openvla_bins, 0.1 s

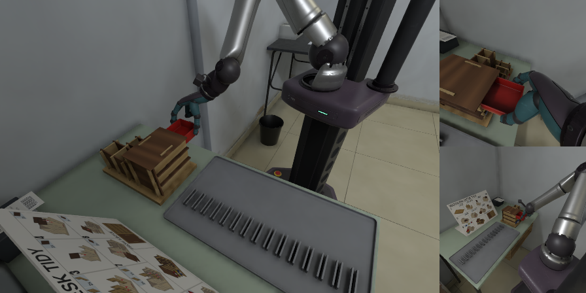R -120 -67 742, -19 93 32, -85 -32 42, 76, tips 15 2 125, 23 93 126, 6 93 125, -10 43 56, -22 42 51. Base. Camera 558, -5 -75 -66

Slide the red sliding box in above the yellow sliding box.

124 132 124 129 127 129 164 128 128 128 128 128 128 128 128 128 128 128 128 128 128 128 128 128 128
